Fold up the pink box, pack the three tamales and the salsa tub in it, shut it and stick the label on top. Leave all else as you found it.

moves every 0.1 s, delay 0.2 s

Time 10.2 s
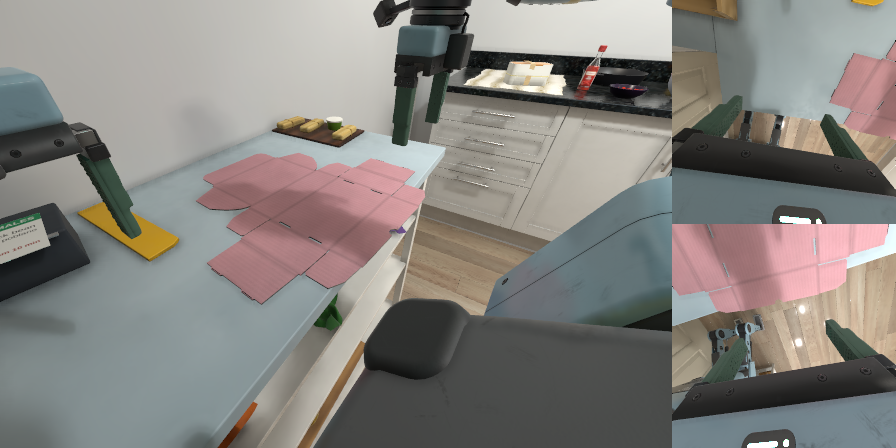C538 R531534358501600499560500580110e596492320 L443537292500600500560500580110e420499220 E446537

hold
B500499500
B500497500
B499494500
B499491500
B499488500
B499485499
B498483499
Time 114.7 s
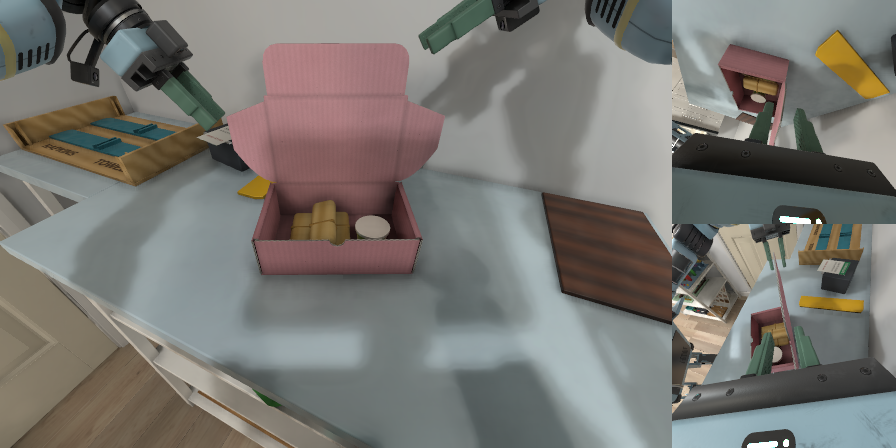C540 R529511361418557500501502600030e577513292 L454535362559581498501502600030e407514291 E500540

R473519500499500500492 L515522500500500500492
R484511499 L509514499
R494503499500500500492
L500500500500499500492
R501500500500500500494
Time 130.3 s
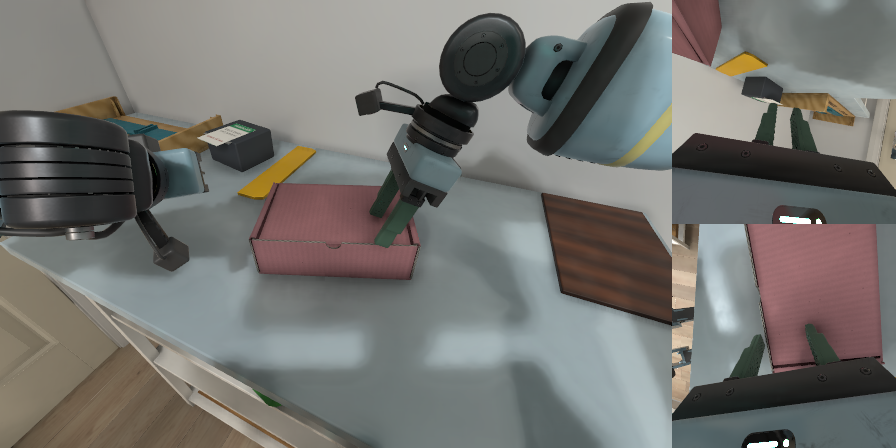C540 R515561328465594495502506600057e596522288 L441550345484554583404509475024e377516273 E500540

R510484541503502489500e463482506 L484493538505503466500e482521482
R510487539503502490493 L484493538505503466500e487520488
R506493524502501493500 L483492539505502466500e492517493
R502498509501500497493 L483493539505502466500
L484493538505503467500
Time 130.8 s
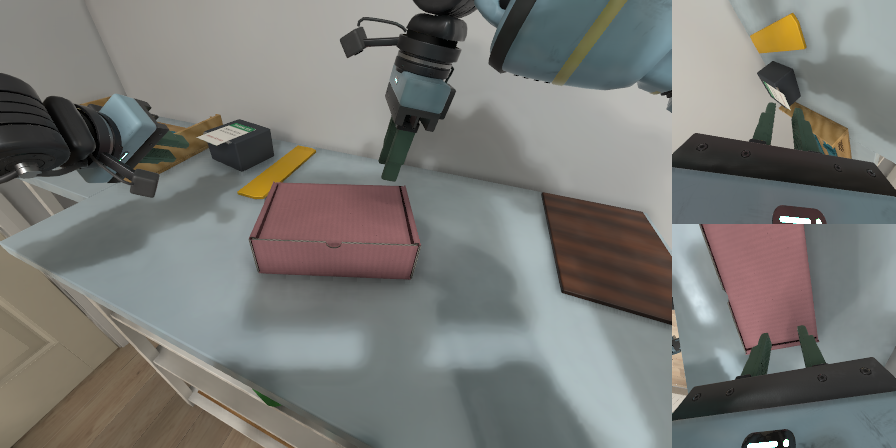C540 R519548346484599500506501600037e579512291 L433547366520547586427565481024e367528265 E500540

R501499500500500500493 L484492536505503467500
R500501500 L485493531504502472500
R499501500500500500493 L488495525503501478500e507517511
L490495522503500481500e508527511
R500500500500500500494 L491497517503500485500e508527510
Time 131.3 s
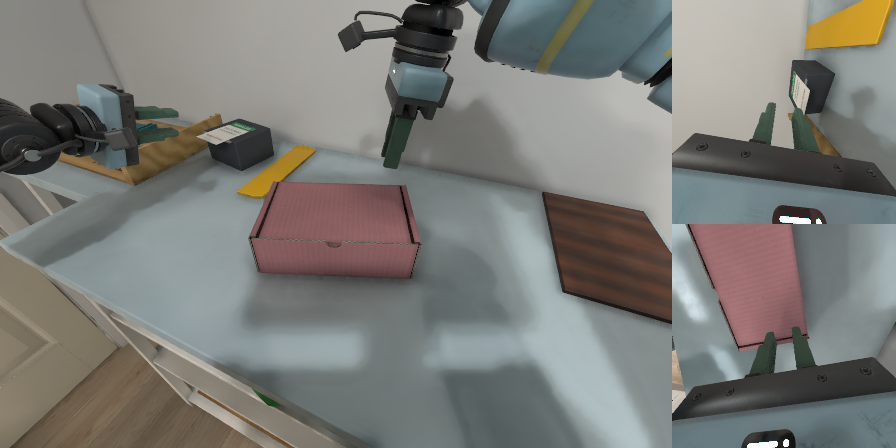C540 R520547348486599500506500600023e576511291 L425542385544521587475596489024e368535267 E500540

L494499509e505514506
R501500500500500500497
L500499500500500500500
R500500500500500500497
hold
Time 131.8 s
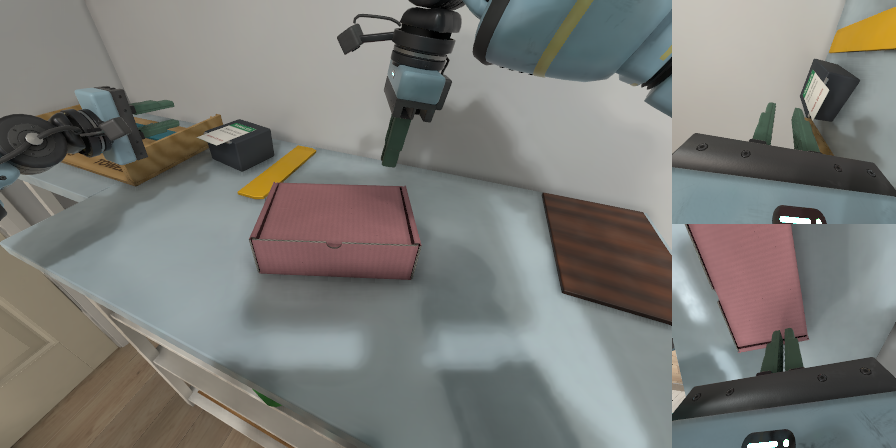C540 R520547348486599500506500600005e576511291 L422542392548509587496600493024e371545271 E500540

L501508501
L504522504
L506534508
L507536512
L509531517
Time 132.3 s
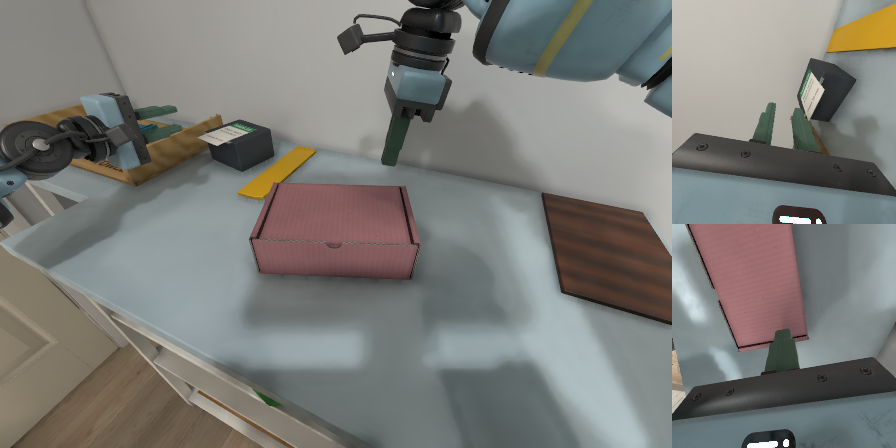C540 R520547348486599501506500600000e576511291 L422546393548509587495600492024e372548272 E500540

L513522524
L515513528
L514506527
L510503519500500500497
L505501509
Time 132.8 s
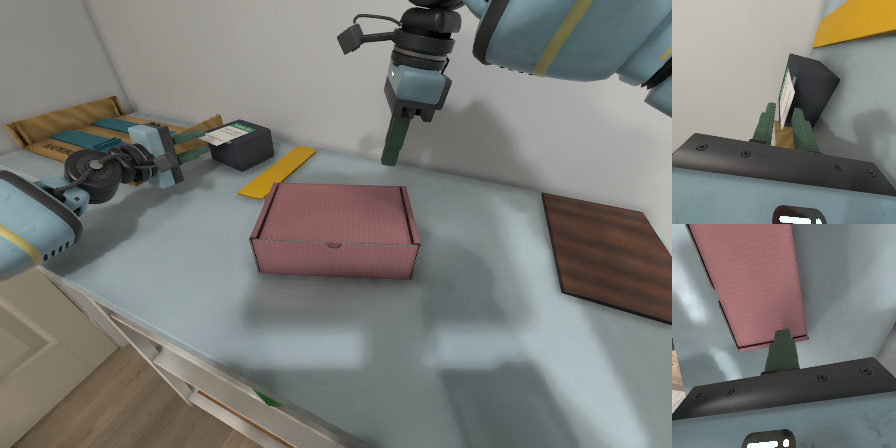C540 R520547348486599501506500600000e576511291 L428560404548509587496600492024e384560281 E500540

hold
hold
hold
L500499500500500500497
hold
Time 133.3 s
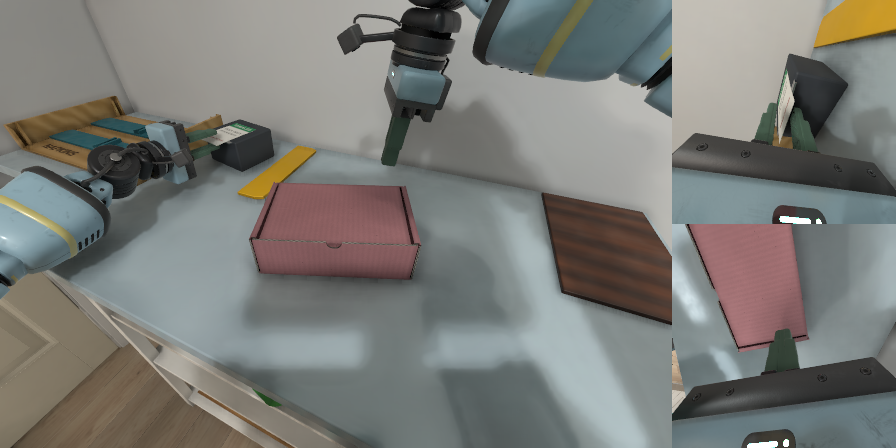C540 R520547348486599501506500600000e576511291 L431561409548509587496600492021e391561285 E500540

L499500500500500500497
hold
L500500500500500500497
hold
L500500500500500500497
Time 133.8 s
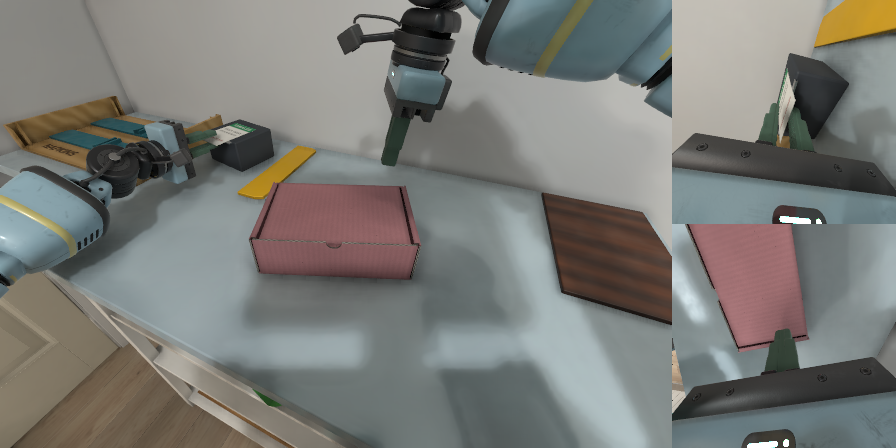C540 R520547348486599500506500600000e576511291 L431561409548509587496600492015e391561285 E500540

hold
L500500500500500500497
hold
hold
hold
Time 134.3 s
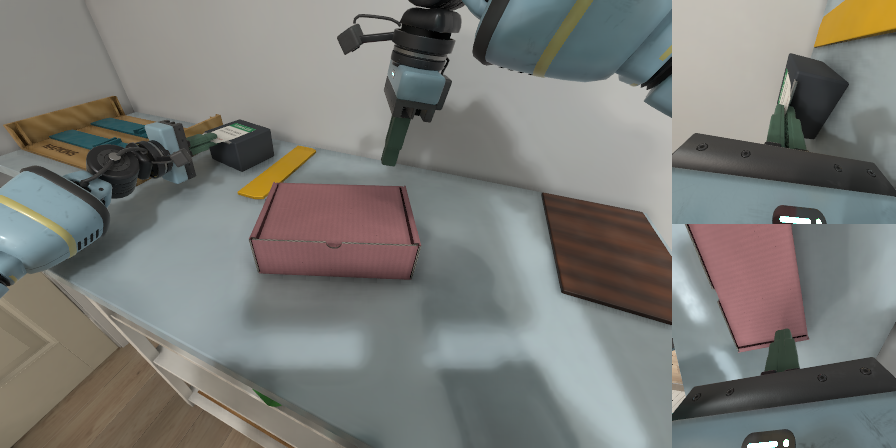C540 R520547348486599500506500600000e576511291 L431561409548509587496600492001e391561285 E500540

hold
hold
hold
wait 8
L500499500
L500497499500498500500
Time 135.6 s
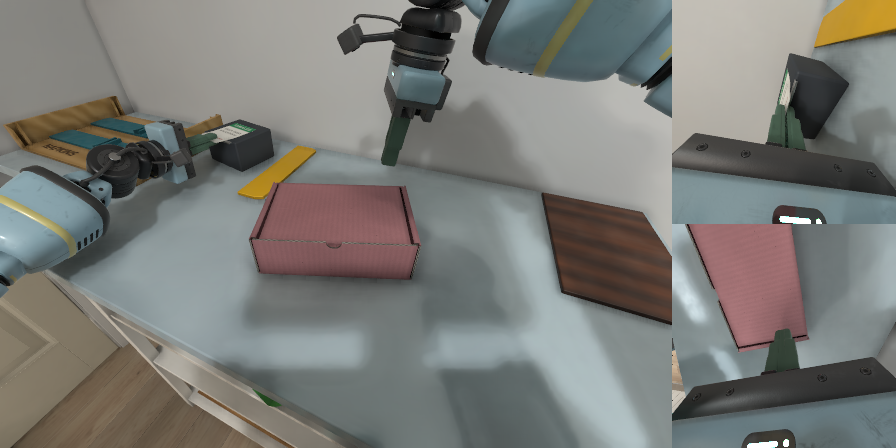C540 R520547348486599500506500600000e576511291 L431561409548509587496600492001e390561285 E500540

L500495499
L499494498500498500500
L499495499500497500500
L499494499500497500500
L499494499500498500500
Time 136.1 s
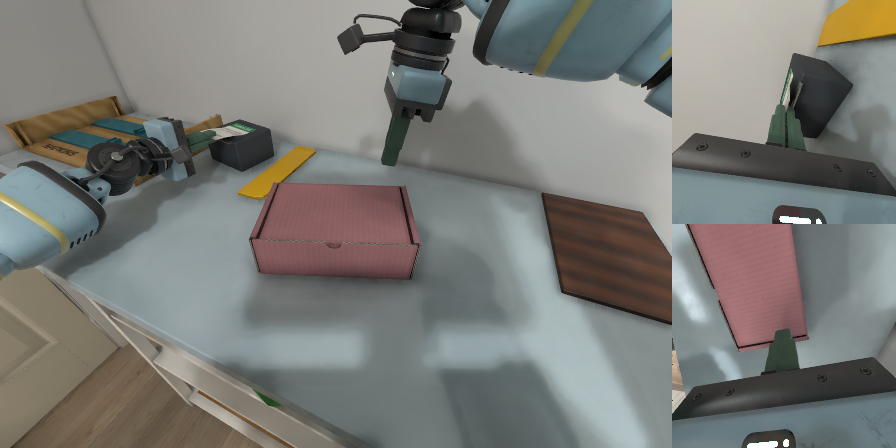C540 R520547348486599500506500600000e576511291 L431559408545509589496600492001e389559285 E500540

L499495498500498500500
L504495498
L509494500500498500500
L505495500499498500500
L494495498500497500500e499460499
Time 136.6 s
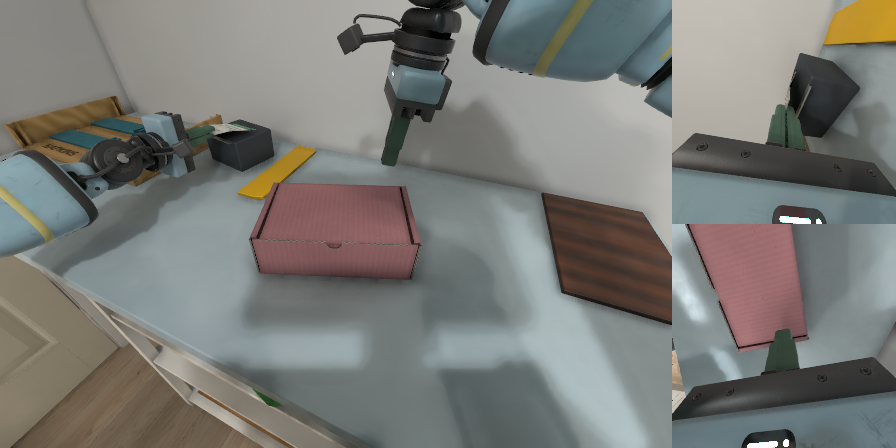C540 R520547348486599500506500600000e576511291 L432556408542509590496600492001e386551284 E500540

L493497496500497499500e501462500
Re500500500 L496494497500496499500e504466500
Re500500500 L497498499499493501500e507472501
L497498499499492501500
L497498499499493500500
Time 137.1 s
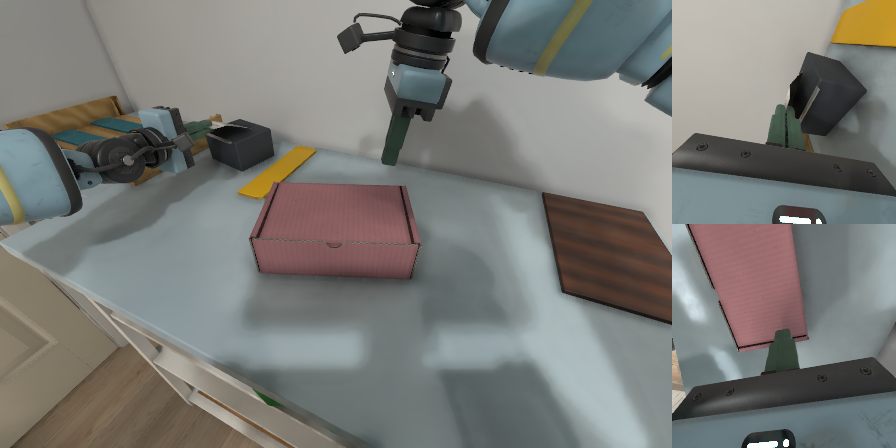C540 R520547348486599500506500600000e576511291 L431552407536508593498600493001e386531284 E500540

L498496499500493500500
L499496499500493500500
L499495498499493500500
L501492493499490500500
L502487485500484500500e519465497
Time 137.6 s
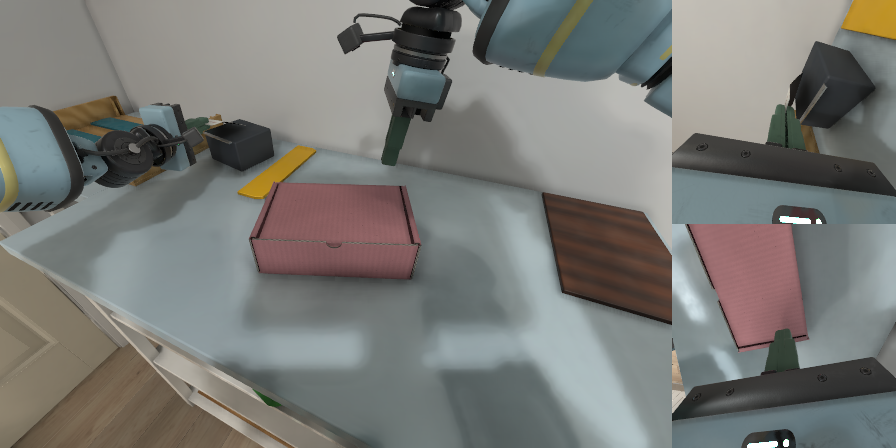C540 R520547348486599500506500600000e576511291 L429550406523508597498600492001e391519285 E500540

L508487477500482500500e515470495
L518492469499484500500e507482495
L527498464499488500500e500495497
L533501464498494501500e494505499
L537501465498499500500e491512501
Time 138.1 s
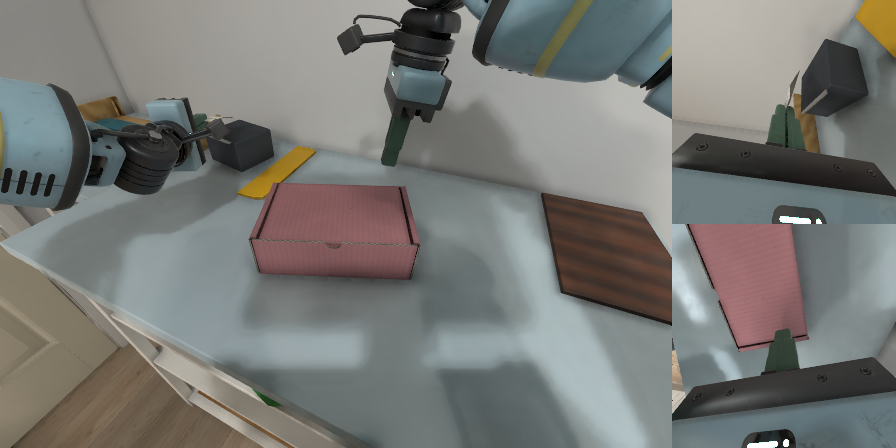C540 R520548348486599500506500600000e576511291 L434545394496509600501600491001e398505283 E500540

L539500466498500499500e492517504
L538501467e496520507
L538501467499501500500e501519509
L538501467498501500500e509511510
L537500467e518500510
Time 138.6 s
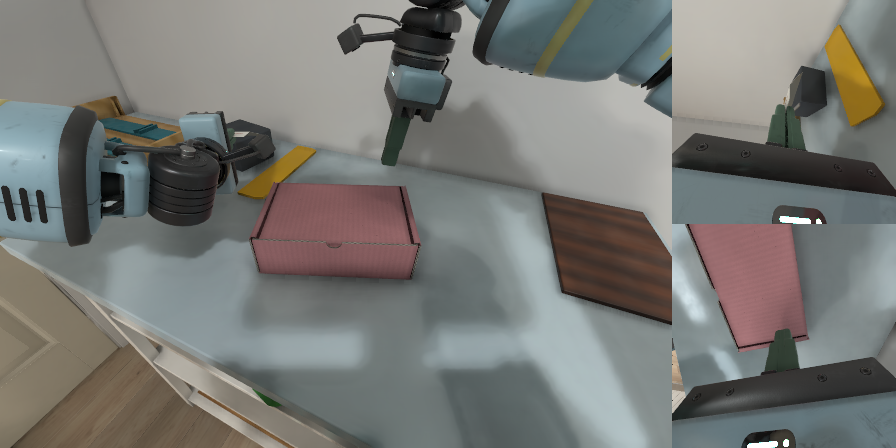C540 R520547348486599500506500600000e576511291 L454546375493512599501599488001e395511284 E500540

L538502467499500500500e525496511
L538502468498500500500e528495511
L537502468498500499500e530494510
L537502467498500499500
L537502467498500500500
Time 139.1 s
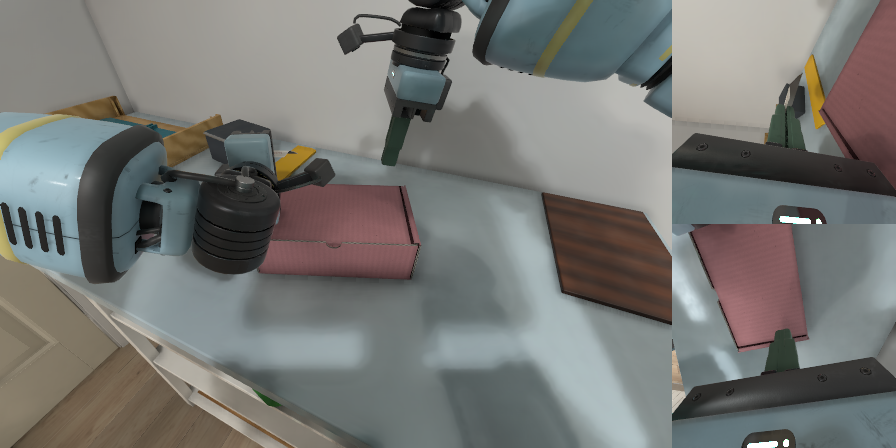C540 R520547348486599500506500600000e576511291 L474547356493516598501599484001e405512289 E500540

L537502467498500500500e538495508
L537502467498500500500e541491505
L537501467498500500500e543492503
L530501474e535497502
L515501487499500500500
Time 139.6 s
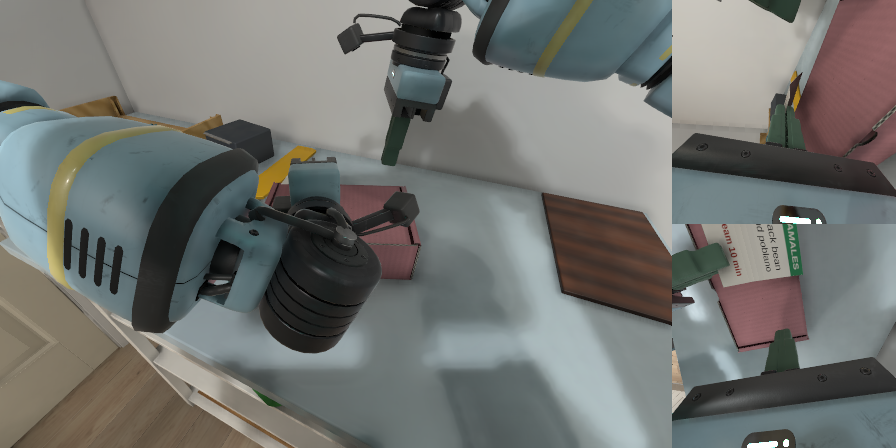C540 R520547348486599500506500600000e576511291 L494548338494519598501598481001e424509293 E500540

hold
L499500501
hold
R494502500 L500503500
R481506502 L500510500
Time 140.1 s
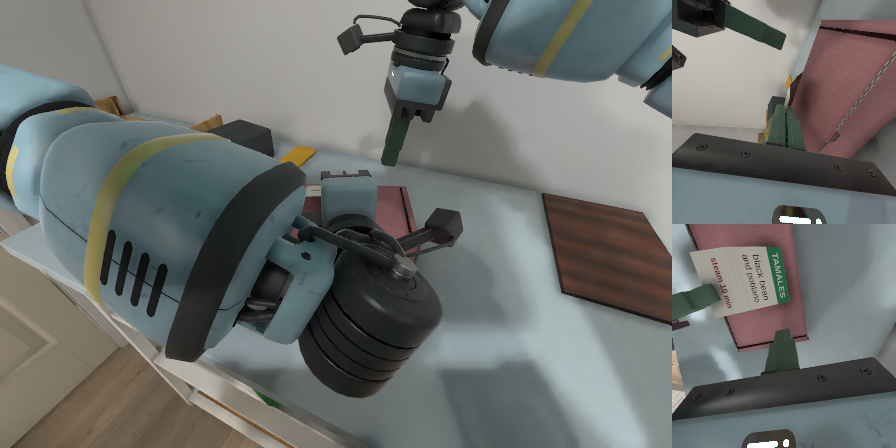C540 R520548348486599500506500600000e576511291 L500548332493521598501598479001e434508294 E500540

R471509503500501500500 L499516499
R468510503 L499517499
R471512503 L500516499
R475517502 L501517499
R482522502e489509502 L500514499
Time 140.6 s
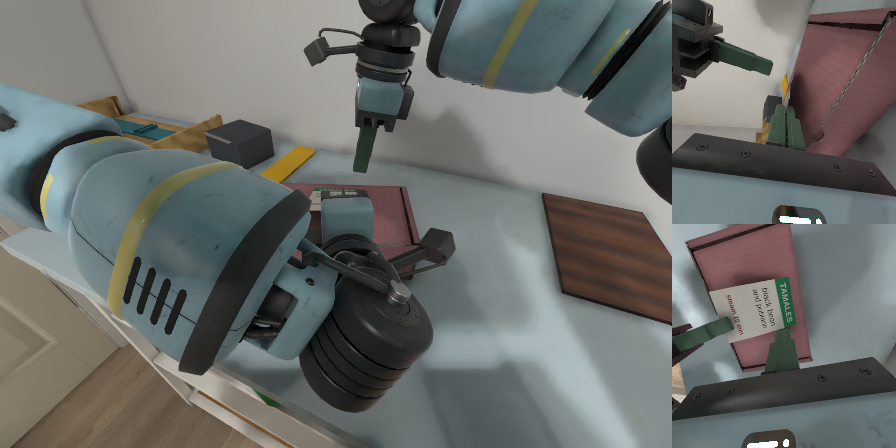C540 R508551350487599501507500600000e567513293 L500555332494521598501598479001e435512295 E500540

R492523501e499509502
R498520500e504508502 Le502498499
R500516500
R500511500 L500499500500500500509
L500498500
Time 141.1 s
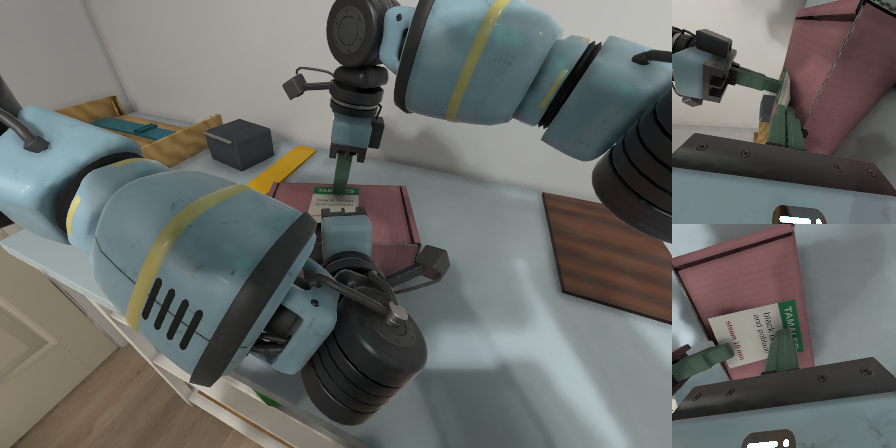C540 R501562350486599501507500600000e562518295 L500559332493521598501598479001e436514296 E500540

L500496495
L501494482e506495498
L502495478e510489496
L502498488
R500500498500500500528 L491497498498500500500
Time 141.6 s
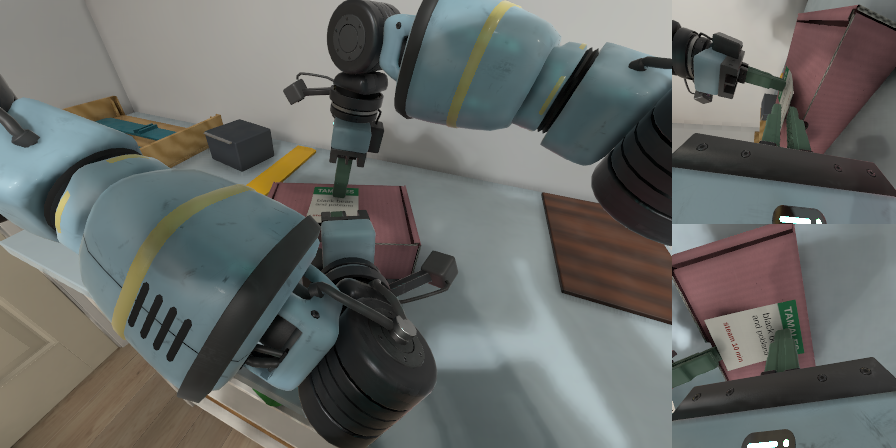C540 R501563350486599501507500600000e563519295 L500557327494521598501598479010e437513296 E500540

R499488493 L470492501493500500500
R499481485 L455486501490500501540e444485489
R498484476 L451483502489500501540e437483482
R499496472 L454481506488500501540
R499507474 L456480511488499501540
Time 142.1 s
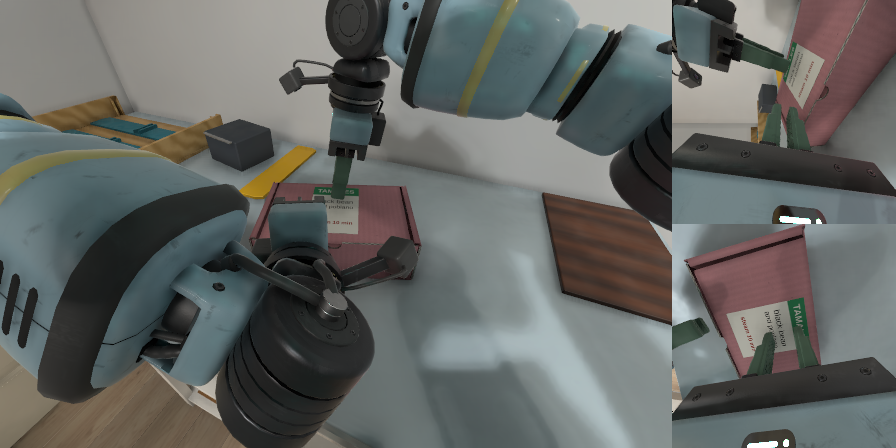C540 R501558346486599501507499600028e565516295 L487552325493531595500595469010e425508293 E500540

R499514482e513502499 L456479513489499501540e443503475
R499517492e507504500 L456479514489500500539e447514476
R500515498 L464483511491500500500e460515481
L482492506495500500500e482508491
L497498502e497501498
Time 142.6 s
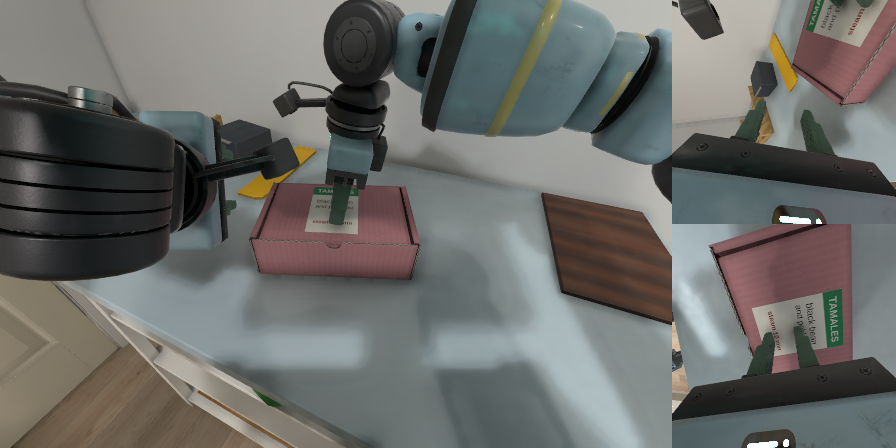C540 R500563336486599501507500600028e572516294 L462541332493550586500586449057e392507280 E500540

Le501501501
R500504500499500500500
hold
R502496500499500500532
R506478499
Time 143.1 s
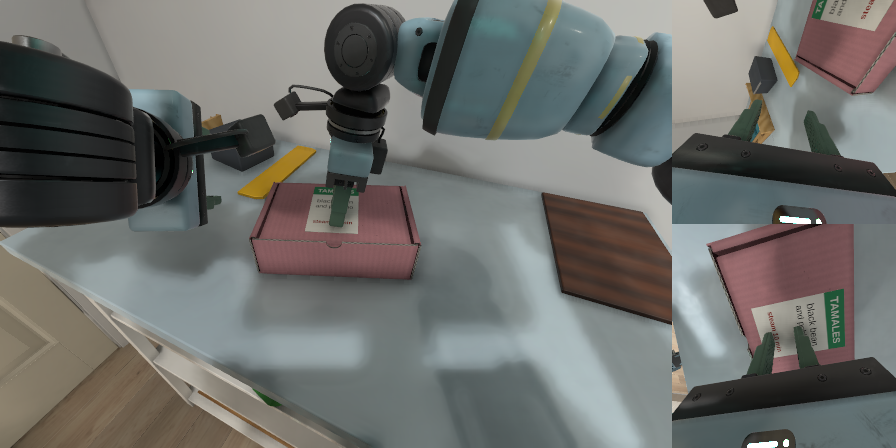C540 R500563336486599502507499600028e573516294 L460540333493553585499585447060e387509278 E500540

R516465499
R530470497e522486491
R541479496e533490489
R545485496e536496489
R544486497e534497488
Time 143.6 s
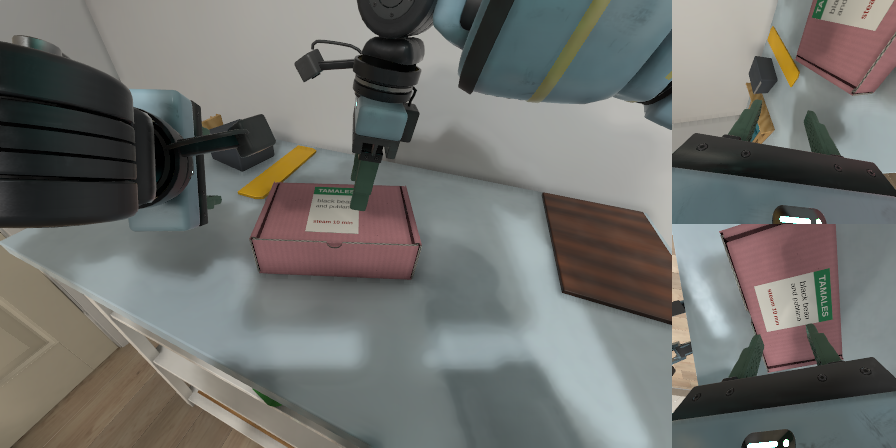C540 R510551335486599501507500600060e577511291 L460540333493553585500585447060e388509278 E500540

R545486496e534498486
R545486495e532498485
R545486496e530498484
R536489497
R518494499
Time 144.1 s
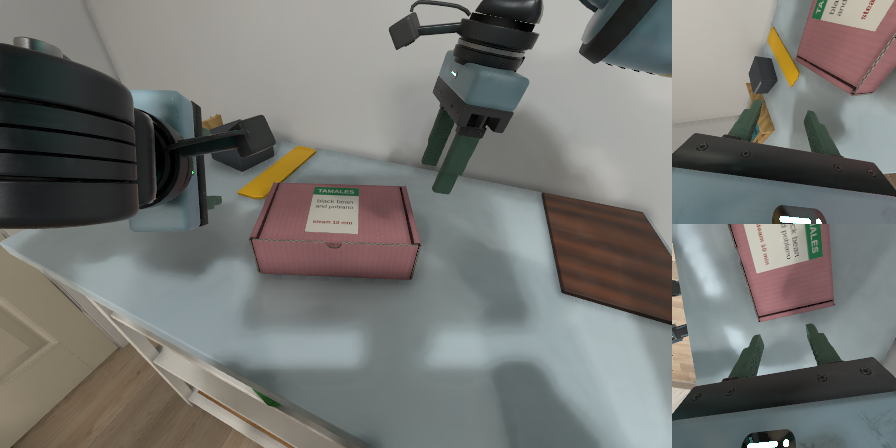C540 R534543332486599501507500600060e596510284 L460540333493553585499585447060e387509278 E500540

hold
R499500500
hold
hold
hold
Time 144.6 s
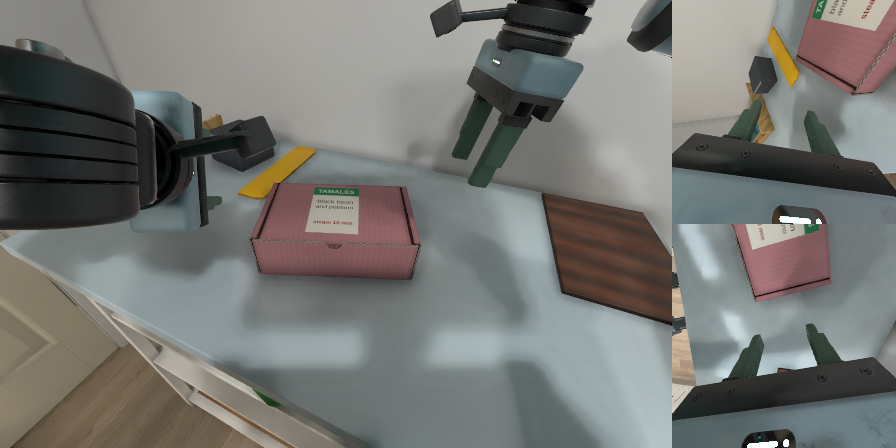C540 R541541331486599501507500600060e602510280 L460540333493553585500585447060e388509278 E500540

hold
hold
hold
hold
hold
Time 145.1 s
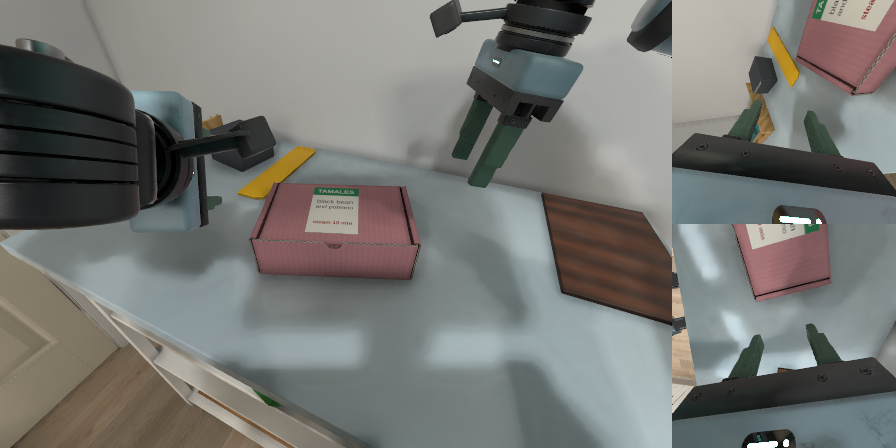C540 R541541331486599501507500600060e602510280 L460540333493553585499585447060e388509278 E500540

hold
hold
hold
hold
hold
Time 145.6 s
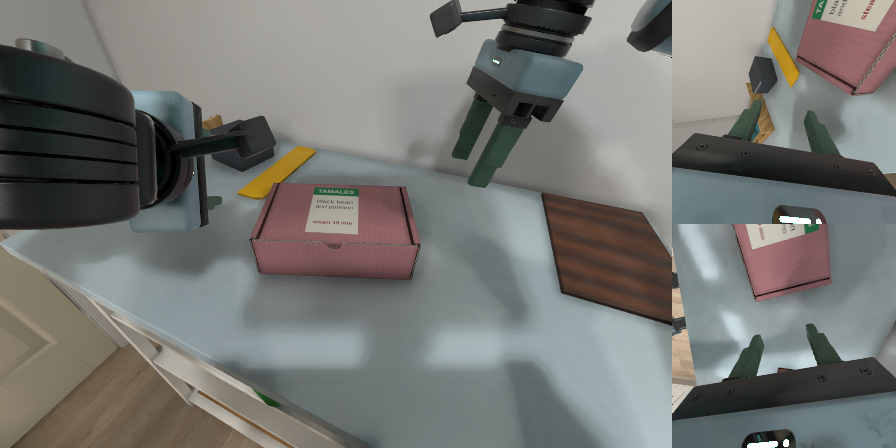C540 R541541332486599501507500600060e602510280 L460540333493553585499585447060e387509278 E500540

done
